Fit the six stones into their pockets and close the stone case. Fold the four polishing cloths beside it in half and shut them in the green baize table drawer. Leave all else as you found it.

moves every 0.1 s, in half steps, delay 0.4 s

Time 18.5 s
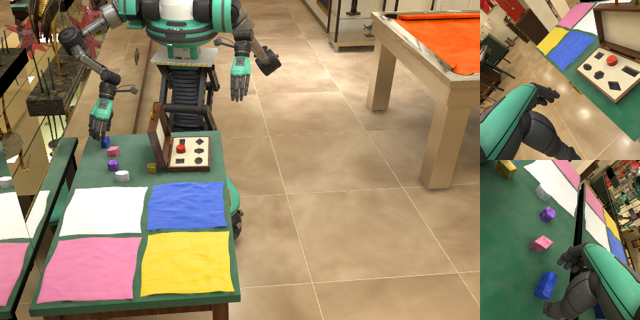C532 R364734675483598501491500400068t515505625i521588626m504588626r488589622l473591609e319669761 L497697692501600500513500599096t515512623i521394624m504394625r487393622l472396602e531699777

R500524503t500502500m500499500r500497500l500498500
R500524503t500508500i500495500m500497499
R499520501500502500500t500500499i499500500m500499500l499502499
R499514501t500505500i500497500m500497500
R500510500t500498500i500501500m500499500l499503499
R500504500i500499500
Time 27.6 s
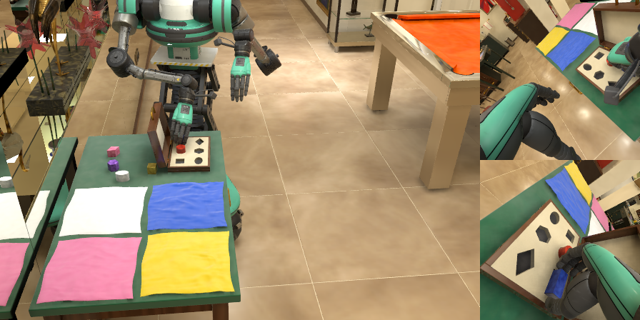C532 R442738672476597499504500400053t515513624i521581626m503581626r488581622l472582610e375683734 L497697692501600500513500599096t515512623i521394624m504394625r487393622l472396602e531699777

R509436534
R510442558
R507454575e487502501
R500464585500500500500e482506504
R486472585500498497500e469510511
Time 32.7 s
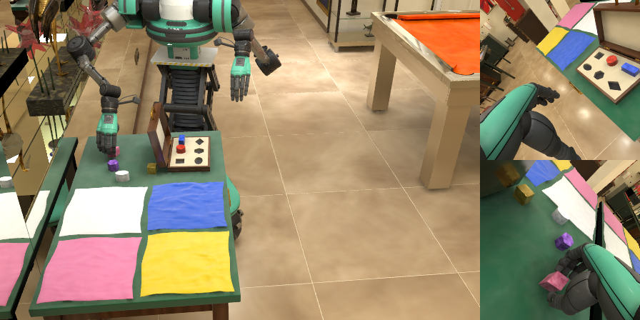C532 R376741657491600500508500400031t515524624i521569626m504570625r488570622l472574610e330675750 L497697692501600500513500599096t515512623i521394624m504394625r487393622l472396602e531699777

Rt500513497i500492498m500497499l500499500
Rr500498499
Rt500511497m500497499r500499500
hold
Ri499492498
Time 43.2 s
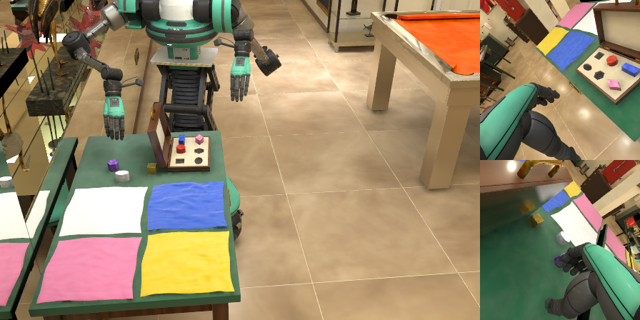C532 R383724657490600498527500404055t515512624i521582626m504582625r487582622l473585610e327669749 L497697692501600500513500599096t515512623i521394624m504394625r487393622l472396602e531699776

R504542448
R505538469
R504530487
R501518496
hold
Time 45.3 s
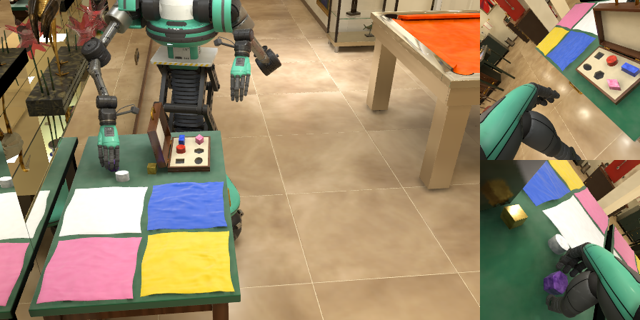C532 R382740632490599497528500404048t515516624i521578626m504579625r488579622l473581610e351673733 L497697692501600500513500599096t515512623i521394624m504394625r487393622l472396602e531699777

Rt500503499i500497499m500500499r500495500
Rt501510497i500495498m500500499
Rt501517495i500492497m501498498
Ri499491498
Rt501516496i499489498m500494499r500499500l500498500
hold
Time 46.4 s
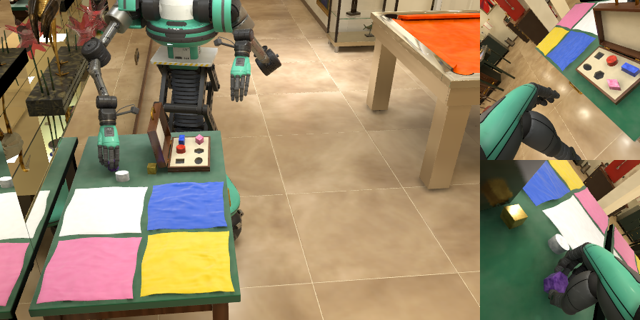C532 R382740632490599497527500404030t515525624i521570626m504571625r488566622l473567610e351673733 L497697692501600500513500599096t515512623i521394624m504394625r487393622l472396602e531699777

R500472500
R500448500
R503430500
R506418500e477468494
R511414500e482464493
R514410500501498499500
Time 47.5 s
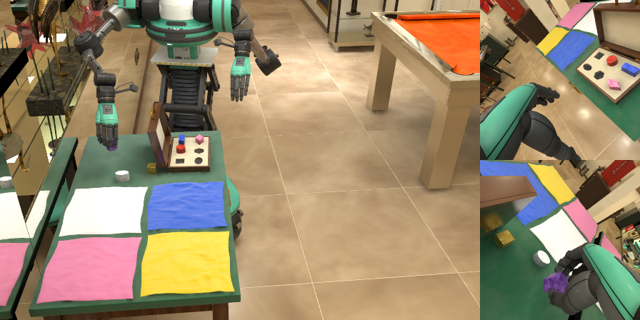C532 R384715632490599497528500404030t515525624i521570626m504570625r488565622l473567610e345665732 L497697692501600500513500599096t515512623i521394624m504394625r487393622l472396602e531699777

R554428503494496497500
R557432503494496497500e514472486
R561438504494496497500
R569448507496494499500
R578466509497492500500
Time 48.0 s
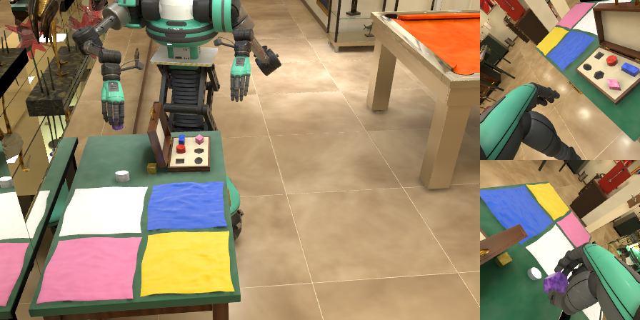C532 R395693632491599494530497405030t515525624i521570626m504570625r488565622l473567610e346657729 L497697692501600500513500599096t515512623i521394624m504394625r487393622l472396602e531699777

R585482514499492499500
R586496515499490499500
R588500517500490500500
R586506518500490500500
R585512519500492500500e545494488
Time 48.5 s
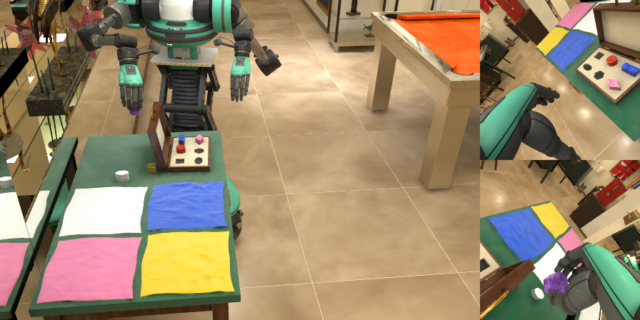C532 R411682634493599491535494407030t515525624i521570626m504570625r488565622l473567610e352652725 L497697692501600500513500599096t515512623i521394624m504394625r487393622l472396602e531699776

R575530524501492501500e540506494
R567544529501490501500e531514497
R558556532501490501500e528528500
R555560532500492503500e527526501
R555560532500492503500
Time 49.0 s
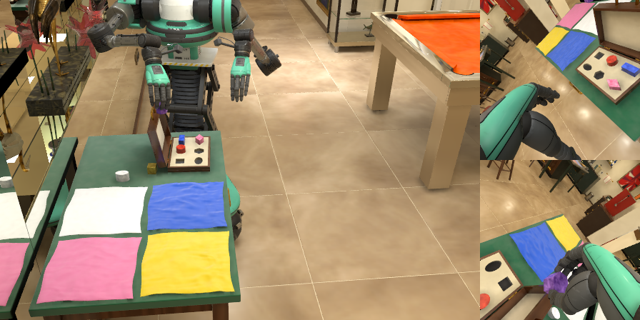C532 R435685639493599490543494410030t515525624i521570626m504570625r488565622l473567610e366652722 L497697692501600500513500599096t515512623i521394624m504394625r487393622l472396602e531699777

R557560534503490503500
R552562532503492503500
R548566531500492503500
R538572529
R530576530500498500500e517520506
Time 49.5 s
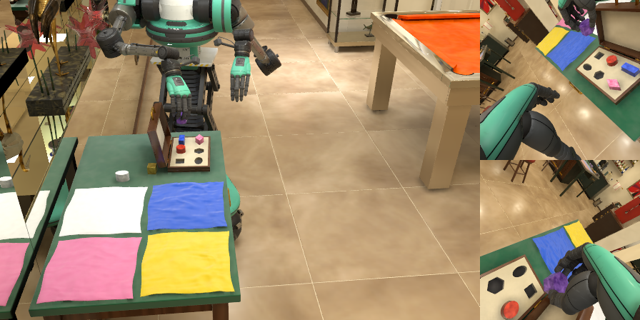C532 R450701647491599491551497414030t515525624i521570626m504570625r488565622l473567610e373659722 L497697692501600500513500599096t515512623i521394624m504394625r487393622l472396602e531699777

R520580525e513512504
R516578521e516518507
R510570516e516526510
R506558508e513524510
R500538503
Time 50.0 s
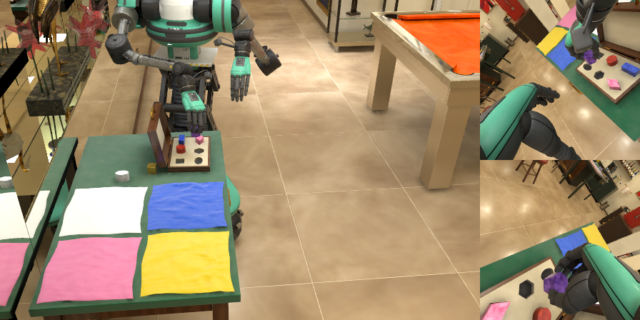C532 R459718654490599491554498416030t515525624i521570626m504570625r488565622l473567610e378665724 L497697692501600500513500599096t515512623i521394624m504394625r487393622l472396602e531699777

R500522500
R500510500
hold
Ri500489497m501494497
hold
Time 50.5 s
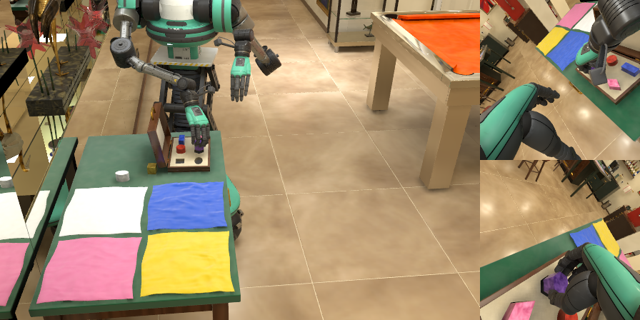C532 R461733656490599491554498416030t515525624i521570626m504570625r488565622l473567610e382669726 L497697692501600500513500599096t515512623i521394624m504394625r487393622l472396602e531699777

hold
hold
R500498500503500500500
R499500499504502499500
R497500497
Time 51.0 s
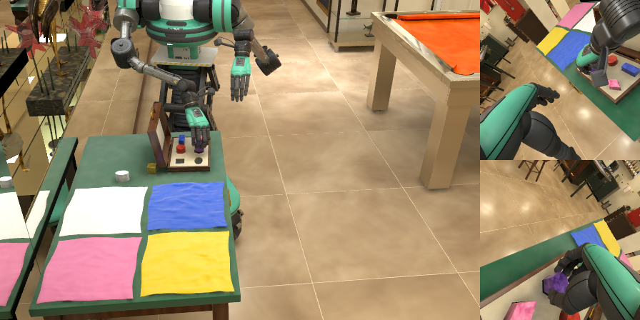C532 R461734656490599491554498416030t515525624i521569625m504570625r488565622l473567610e382670726 L497697692501600500513500599096t515512623i521394624m504394625r487393622l472396602e531699777

R496502499501502499500
R497504500
R500506500
R501508501
R500508500
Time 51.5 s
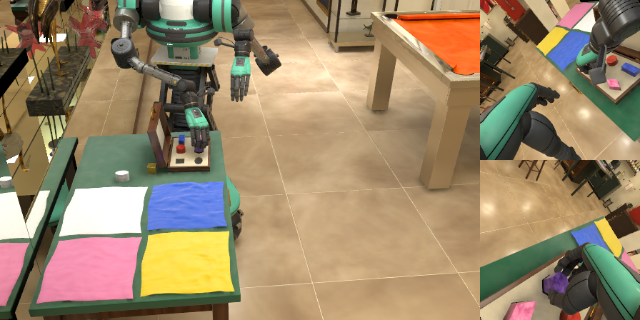C532 R460734656491599493553499415030t515525624i521569625m504570625r488565622l473567610e382670726 L497697692501600500513500599096t515512623i521394624m504394625r487393622l472396602e531699777

R500508500
R500508500
R500508500
R500508500
R500506500
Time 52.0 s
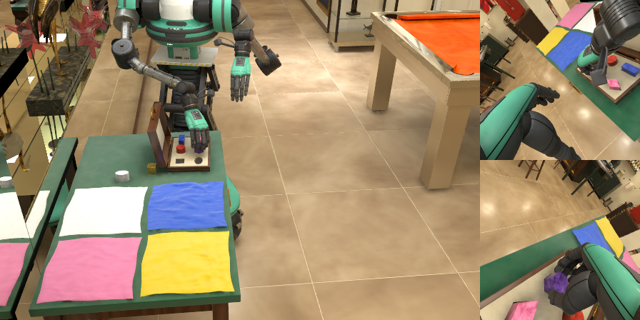C532 R460736655491599494552499415030t515525624i521569625m504570625r488565622l473567610e383671727 L497697692501600500513500599096t515512623i521394624m504394625r487393622l472396602e531699777

Rt502516496
hold
hold
R499502501t501508499i499495499m500497500
Rt499500500i500499500m500500501
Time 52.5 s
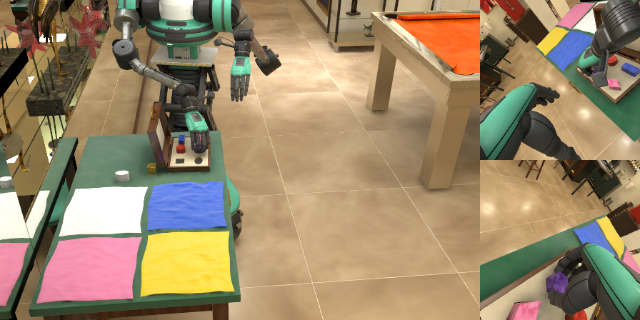C532 R460738655491599494552499415030t515525624i521569625m504570624r488565622l473567610e383672727 L497697692501600500513500599096t515512623i521394624m504394625r487393622l472396602e531698777

Rt500499500i500501500m500501500r500501500l500501500
Rt500499500i500501500m500501499r500502500l500502500
Rt500498500i500502500m500502499r500503500l500503500
R500500500t500497500i500502500m500503500r500504500l500504500
Rt500495500i500505500m500505501r500509500l500509500
Rm500503501r500509500l500509500
hold
Rt500498500
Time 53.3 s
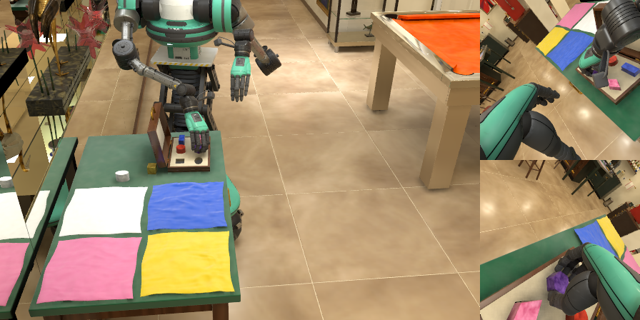C532 R460738655491599494552499415036t515522624i521572626m504573624r488568622l473570610e383672727 L497697692501600500513500599096t515512623i521394624m504394625r487393622l472396602e531699777

R500492500r500501500
R500478500501500499500r500501500
R497454503501502499500t500497501i500502500m500502500r500503500l500502499
R492432506501506499500
R483414511501514499500t501495500i500505500m500505500r500505500l500505500e462468485
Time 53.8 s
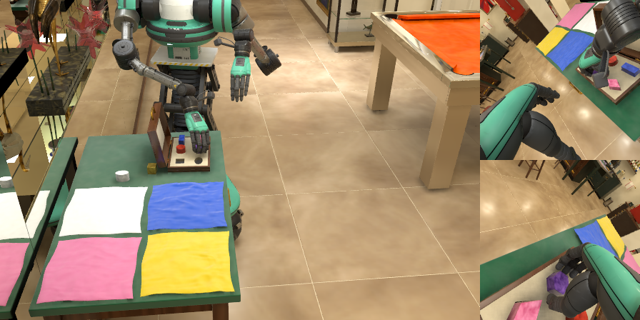C532 R460738656491599494552499415044t515518624i521577626m504576625r488577622l473579610e383672727 L497697692501600500513500599096t515512623i521394624m504394625r487393622l472396602e531699777

R472408520503522497500m500505500e455468486
R468416524504526496500t500496500i500504500r500504500l500503500e455474492
R470430524504524496500t500496500i500504500m500504500r500504500l500503500e465480496
R477450520504520496500t500496500m500503500e476484499
R486466511503514497500r500502500
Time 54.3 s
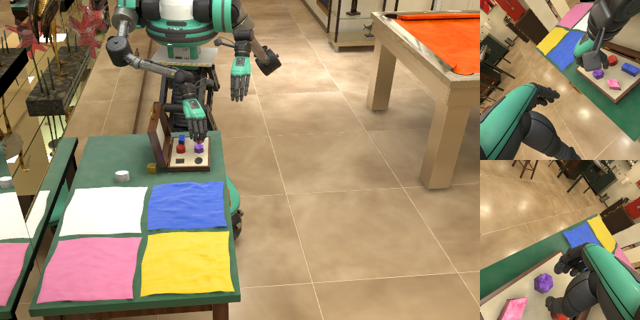C532 R458723657492600495547499412052t515513625i521580626m504580625r487581622l472583609e378668725 L497697692501600500513500599096t515512623i521394624m504394625r487393622l472396602e531699777

R492482506t500499500l500501500
Rl500501500
hold
hold
B500501500
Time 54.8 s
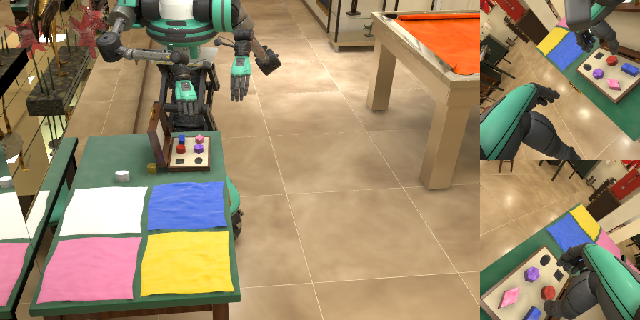C532 R452709662495600498530500405062t515508624i521585626m504585625r487586622l472587609e369662724 L497697692501600500513500599096t515512623i521394624m504394625r487393622l472396602e531698777

B500506500
B499512500
B498519500
B498525500
B498531500
B497536500
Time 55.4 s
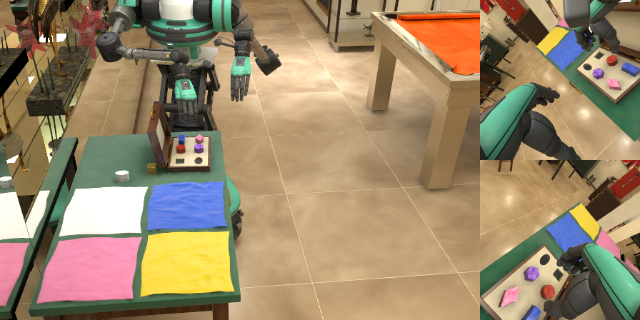C532 R453708662496600499531500405062t515508624i521585626m504585625r487586622l472588609e371662723 L497697692501600500513500599096t515512623i521394624m504394625r487393622l472396602e533698777

B497541500
B497545500
B497549501
B496552501
B496555500
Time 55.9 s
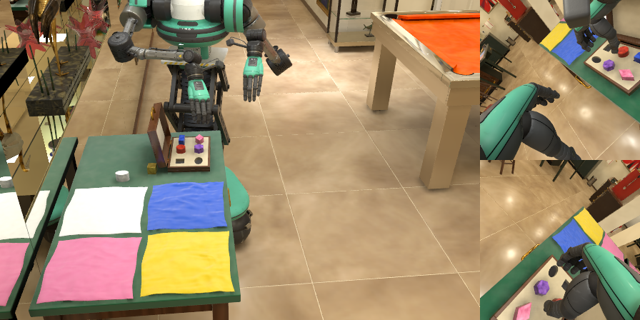C532 R466709662495600499531500405062t515508624i521585626m504585625r487586622l472588609e384662723 L511697691501600500513500599096t515512623i521394624m504394625r487393622l472396602e546698776

B496556500
B496556500
B495556500
B495556500
B496554500
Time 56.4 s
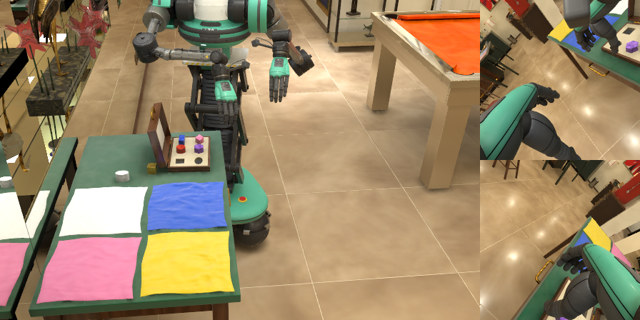C532 R495709660495600499531500405062t515508624i521585626m504585625r487586622l472588609e415662721 L540697690501600500513500599096t515512623i521394624m504394625r487393622l472396602e577698774

B497552501
B497549501
B496545500
B497540500
B497536500
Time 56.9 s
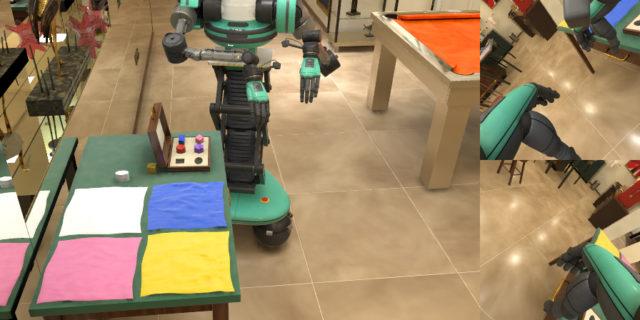C532 R524708659495600499531500405062t515508624i521585626m504585625r487586622l472588609e444662719 L569697689500600500512500599096t515512623i521394624m504394625r487393622l472396602e605698773

B498530500
B498524500
B499518500
B499512500
B500506500
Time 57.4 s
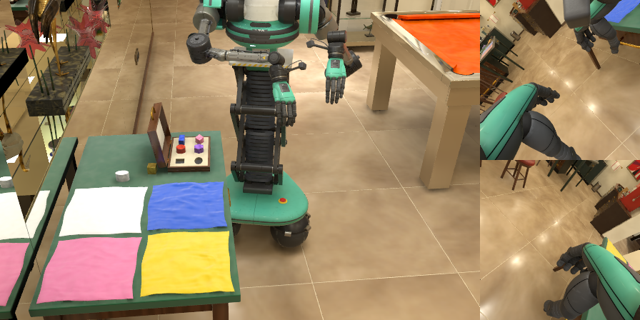C532 R546709658495600499531500405062t515508624i521585626m504585625r487586622l472588609e464662718 L590697687500600500512500599096t515512623i521394624m504394625r487393622l472396602e626698772

B500503499
B501505495
B502510490
B503516485
B504521481
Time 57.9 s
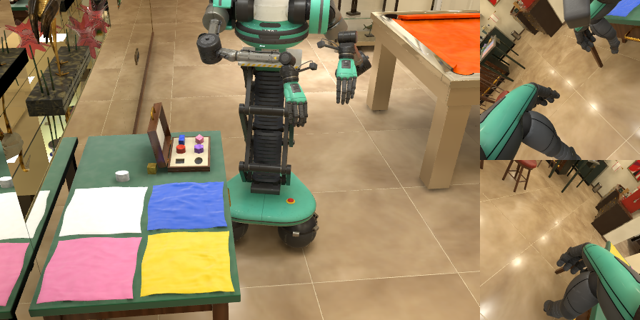C532 R553709657495600499531500405062t515508625i521585626m504585625r487586622l472588609e470662718 L598697687500600500512500599096t515512623i521394624m504394625r487393622l472396602e631698772

B505525477
B506529473
B506533469
B507537465
B509541461
